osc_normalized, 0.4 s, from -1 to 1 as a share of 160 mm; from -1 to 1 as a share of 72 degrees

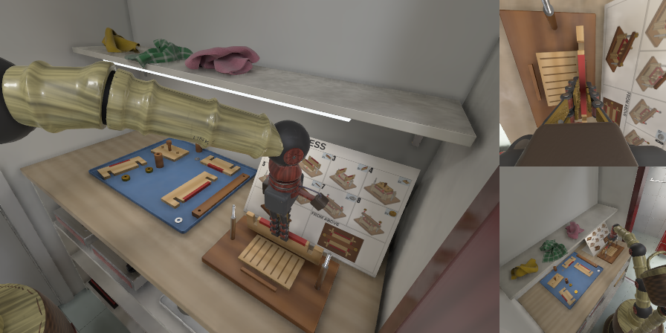R 672 -354 100, 22 4 -98, 96 17 22, 11. Base. Camera 278 -572 554, 64 56 -52, 69 -72 6

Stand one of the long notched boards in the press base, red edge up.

[-0.010, -0.003, -0.022, -0.005, 0.011, -0.002, 0.99, 0.000, 0.000, 0.000]
